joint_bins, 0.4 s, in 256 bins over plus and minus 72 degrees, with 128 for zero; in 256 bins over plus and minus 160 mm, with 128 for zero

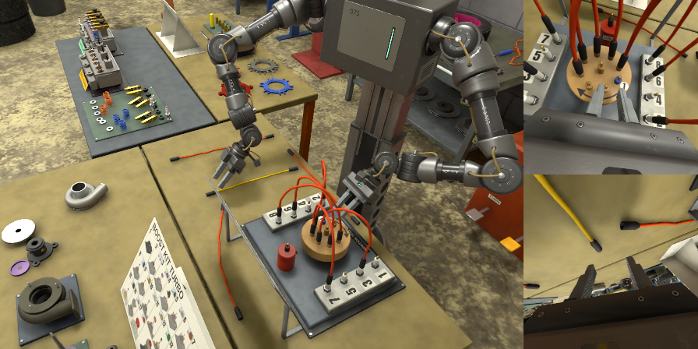R joints 69 26 -127 90 -24 -58 -14, 573 -250 882, 66 -15 -74, 38 91 16, 56. L joints 31 48 -88 123 19 -60 56, 438 191 954, 66 -22 -72, -32 -95 -1, 24. Torso joints 931. Base. Camera 1221 587 1876, -53 -51 -68, -70 71 2

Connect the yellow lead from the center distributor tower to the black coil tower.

126 128 128 120 128 128 113 129 128 128 128 128 129 128 127 55 129 128 128 128
